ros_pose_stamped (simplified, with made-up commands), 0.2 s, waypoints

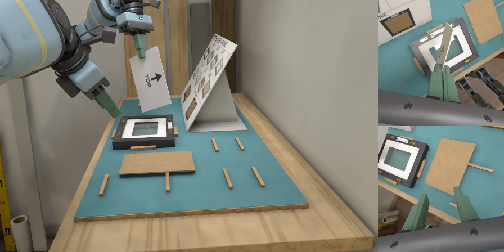R 458 -43 189, 37 44 -82, 56 -81 -19, 42. L 512 323 245, 19 -34 -92, -65 -75 15, 0. Base. Camera 581 -718 384, 6 94 -34, 100 -7 -2
right_pose: {position: {x: 0.4575, y: -0.0433, z: 0.1886}, orientation: {x: -0.918, y: -0.258, z: -0.248, w: 0.173}}
right_gripper: {position: 0.0421}
left_pose: {position: {x: 0.5121, y: 0.3228, z: 0.2451}, orientation: {x: 0.924, y: -0.328, z: 0.148, w: 0.132}}
left_gripper: {position: 0.0000}
base: {forward: 0.0000, left: 0.0000, turn_left: 0.000}

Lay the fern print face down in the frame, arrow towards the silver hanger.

right_pose: {position: {x: 0.4577, y: -0.0435, z: 0.1885}, orientation: {x: -0.918, y: -0.258, z: -0.248, w: 0.173}}
left_pose: {position: {x: 0.5170, y: 0.2929, z: 0.2380}, orientation: {x: 0.952, y: -0.214, z: 0.096, w: 0.198}}
